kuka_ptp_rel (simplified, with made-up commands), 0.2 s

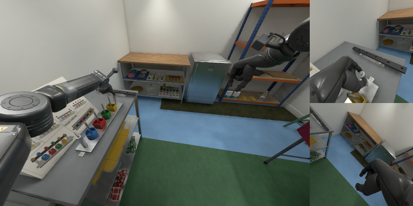R joints 141 71 -104 103 -89 82 -148, 475 -371 322, 0 0 -100, 100 0 0, 12, tips 14 28 125, 15 66 126, 6 43 74, -10 41 66, -22 39 60. L joints 103 18 -114 40 79 -48 83, 785 228 118, 26 -27 -93, -74 -67 -2, 6, tips 15 -32 124, 16 -61 125, 7 -45 63, -10 -42 56, -22 -42 51. Torso joints 228. Base. Head -6 33. Camera 135 -10 528, 78 -8 -62, -10 -100 1

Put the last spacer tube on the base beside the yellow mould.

L: PTP_REL {A1 -1.69, A2 -0.37, A3 -0.22, A4 -0.41, A5 -1.49, A6 1.07, A7 1.06}
L: GRIP(0.0)
